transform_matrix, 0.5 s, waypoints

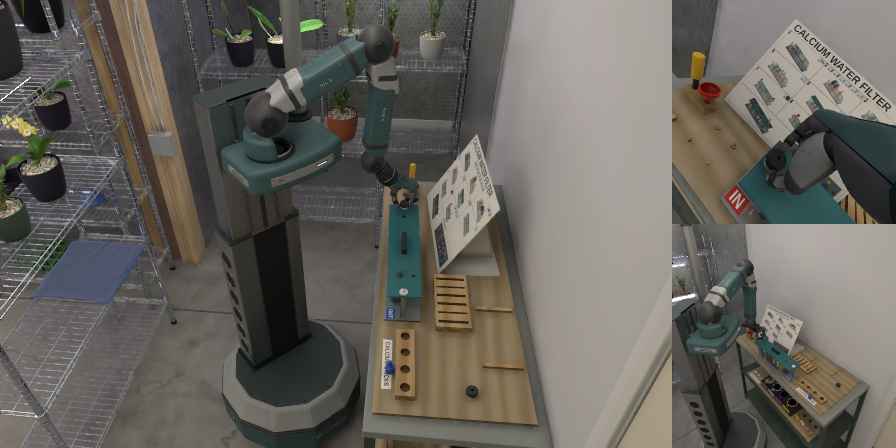R 194 401 140, -8 7 -99, 49 87 3, 20, tips 15 22 124, 15 71 125, 6 44 74. Base. Camera 1232 -623 1236, -63 45 -63, 60 80 -3
matrix: -0.871 0.485 -0.081 0.194 0.480 0.874 0.074 0.401 0.107 0.025 -0.994 0.140; gripper: 0.020; thumb: 0.015 0.022 0.124; index: 0.015 0.071 0.125; middle: 0.006 0.044 0.074
base: 0.000 0.000 0.000

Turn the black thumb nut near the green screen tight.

matrix: -0.877 0.475 -0.075 0.193 0.471 0.880 0.068 0.401 0.098 0.024 -0.995 0.140; gripper: 0.014; thumb: 0.015 0.026 0.124; index: 0.015 0.067 0.125; middle: 0.006 0.043 0.074
